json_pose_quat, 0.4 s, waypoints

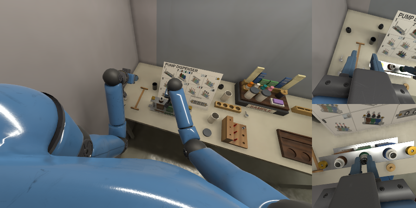R 564 56 969, 26 1 -97, 0 -100 -1, 18. L 543 313 1122, 71 2 -71, 4 -100 0, 38. Base. Head 18 58. Camera 96 21 1653, 50 16 -85, 31 -95 0
{"right": {"position": [0.564, 0.056, 0.969], "rotation": [0.003, -0.992, -0.002, -0.130], "gripper": 0.018}, "left": {"position": [0.543, 0.313, 1.122], "rotation": [0.005, -0.923, -0.017, -0.384], "gripper": 0.038}, "base": [0.000, 0.000, 0.000], "head": [0.310, 1.017]}

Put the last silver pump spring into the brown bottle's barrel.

{"right": {"position": [0.565, 0.055, 0.972], "gripper": 0.025}, "head": [0.308, 1.017]}
